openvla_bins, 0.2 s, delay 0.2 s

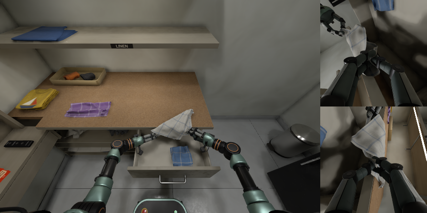R 186 159 749, -74 -28 61, -20 -77 -60, 0, tips 0 -3 145, 12 3 148, -12 2 146. L -39 191 792, 84 -17 51, -46 28 84, 0, tips 0 4 146, 12 -3 147, -12 -3 148. Base. Head 0 48. Camera 1465, 0 -67 -74

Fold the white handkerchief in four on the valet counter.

128 127 124 124 129 125 0 128 128 128 128 128 128 128 128 128 125 124 119 110 126 117 0 128 128 128 128 128 128 128 128 128 128 128 128 128 128
